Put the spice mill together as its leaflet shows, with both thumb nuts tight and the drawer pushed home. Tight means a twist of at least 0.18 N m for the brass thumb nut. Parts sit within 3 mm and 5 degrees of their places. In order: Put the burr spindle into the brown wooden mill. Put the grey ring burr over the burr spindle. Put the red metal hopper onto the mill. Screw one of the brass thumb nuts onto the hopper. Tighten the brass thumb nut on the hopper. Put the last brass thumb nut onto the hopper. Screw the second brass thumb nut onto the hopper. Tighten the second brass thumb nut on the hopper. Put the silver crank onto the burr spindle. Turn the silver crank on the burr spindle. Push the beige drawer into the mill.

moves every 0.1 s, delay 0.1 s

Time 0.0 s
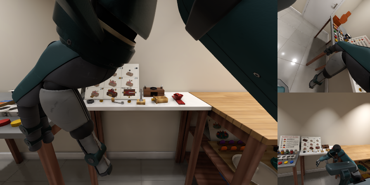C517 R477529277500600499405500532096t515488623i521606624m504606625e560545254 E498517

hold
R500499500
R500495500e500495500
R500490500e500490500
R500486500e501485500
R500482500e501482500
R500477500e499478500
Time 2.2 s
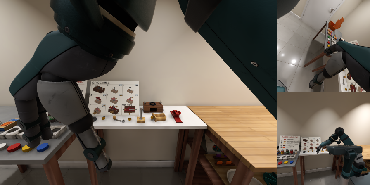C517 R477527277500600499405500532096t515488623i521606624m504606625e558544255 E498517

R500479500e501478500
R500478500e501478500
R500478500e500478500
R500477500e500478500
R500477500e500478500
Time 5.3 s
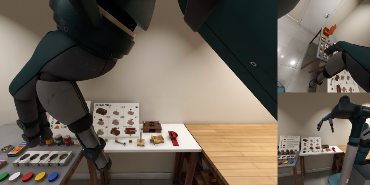C517 R477527277500600499405500532096t515488623i521606624m504606625e558545255 E498517

R501478500e501478500
R501478500e500478500
R500477500e499478500
R500477500e499478500
R500478500e500478500
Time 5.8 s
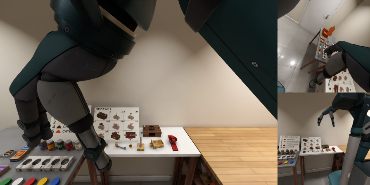C517 R477527277500600499405500532096t515488623i521606624m504606625e558546255 E498517

R500479500e501478500
R500478500e501478500
R500478500e501478500
R500478500e500478500
R500478500e500478500
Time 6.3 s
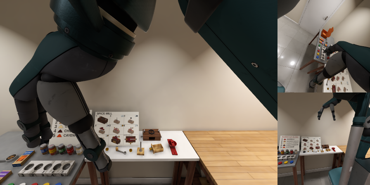C517 R477527277500600499405500532096t515488623i521606624m504606625e558546255 E498517

R500477500e500478500
R500478500e501478500
R500479500e501478500
R500480500e502479499
R500484500e505479498
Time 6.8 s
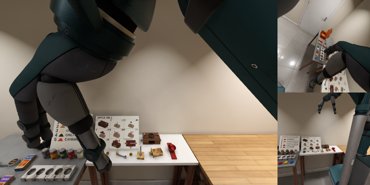C517 R477527277500600499405500532096t515488623i521606624m504606625e558546255 E498517

R500489500e505485498
R501493500e502492499
hold
R500499500
hold
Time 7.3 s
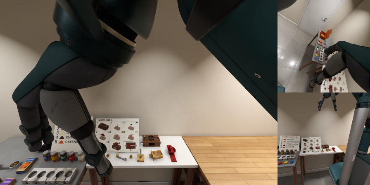C517 R477529277500600499405500532096t515488623i521606624m504606625e560545254 E498517

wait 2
E501509
E502533
E504566
E506595
E507607
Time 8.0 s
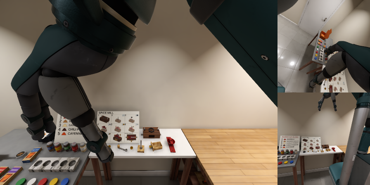C523 R477526278500600499405500533096t515488623i521606624m504606625e560543254 E498523

E507598
E505568
hold
hold
hold
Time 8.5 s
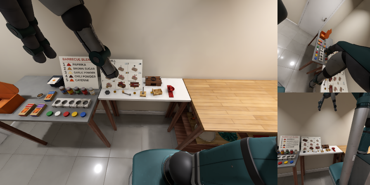C548 R479517282500600499407500535096t515488623i521606624m504606625e561534256 E500548

hold
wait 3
Ri499500500m500496500
Ri497500500m500476497
Ri496500500m501450480
Ri495500500m502446456
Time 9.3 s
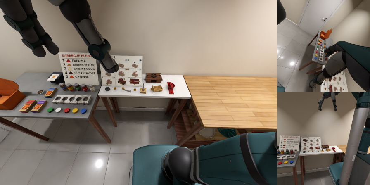C549 R479517282500600499407500536089t515488623i518605624m504578620e561534256 E500549

Rm502467457
Rm501488474
hold
Rm500499495
hold
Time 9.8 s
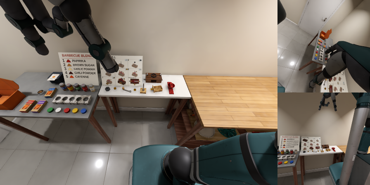C549 R479517282500600499407500536072t515488623i515605624m506544577e561534256 E500549

hold
R495503509500503500500t500509502i500485502
R490507520500506501500t500512502i500483502
R485512532501509501500t500513501i500485501
R483515541501510501500t500510500i500489500
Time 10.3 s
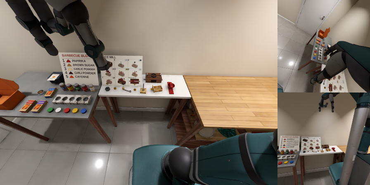C549 R475519289499600500409499542052t515499625i515589626m506544574e559533255 E500549

R482517547501512502500t500509500i500490500
R483519551502512502500t500510500i500489500
R488520553502512502500t500510500i500489500
R493521555502512502500t500509500
R497521555502512502500t500509500i500493500
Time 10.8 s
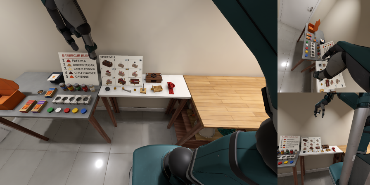C549 R467529313496600501420496560030t515514625i515573626m506544574e552532257 E500549

R500522555502512501500t500509500
R503522555502511501500t500501499i500495499
R505522555502511501500t501513497i502485496m500500498
R508523555503511502500t500504499i500496499m500500499
R511524554503511502500t501513498i501491498m500500498
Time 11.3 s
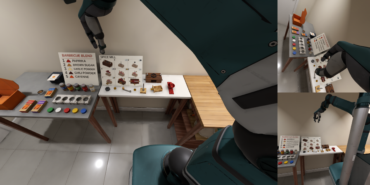C549 R467541340495600504433493574011t516527623i516560624m506544573e545532261 E500549

R515524552502511501500t499498501i498508502m500500501
R519524551502510501500
R523524550502510501500i499508501
R526525548502510501500
R527526546503510501500
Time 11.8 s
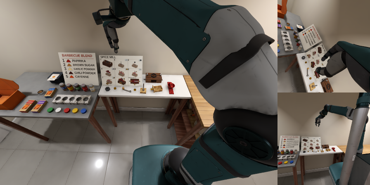C549 R476553365494600508448490585016t515525624i515568625m506544574e541532267 E500549

R527529545503509501500
R526534541503509501500
R525539537503508501500
R524543531503507501500
R522546527503506501500
